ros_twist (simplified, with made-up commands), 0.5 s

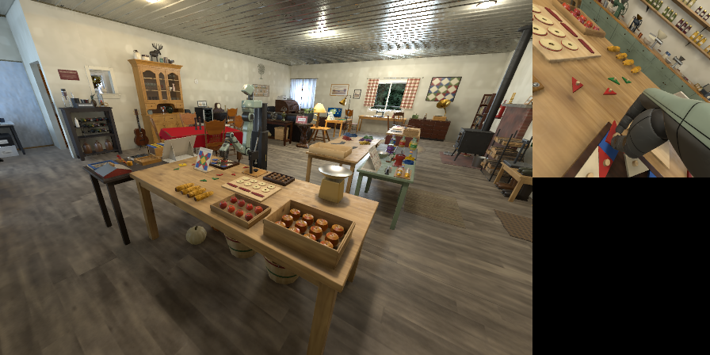R 502 44 108, 1 0 -100, 98 20 1, 0, tips 20 41 149, 22 68 151, 8 53 80, -13 50 71. Base. Camera 1933 1595 756, -76 -53 -38, -59 81 3

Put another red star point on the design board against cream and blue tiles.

twist: {linear: {x: 0.003, y: -0.115, z: -0.038}, angular: {x: 0.00, y: -0.02, z: -0.58}}
gripper: {position: 0.000}
thumb: {thumb_x: 0.000, thumb_y: 0.000, thumb_z: 0.000}
index: {index_x: 0.000, index_y: 0.000, index_z: 0.000}
middle: {middle_x: 0.000, middle_y: 0.000, middle_z: 0.000}
ring: {ring_x: 0.000, ring_y: 0.000, ring_z: 0.000}
cmd_vel: {linear: {x: 0.000, y: 0.000}, angular: {z: 0.000}}
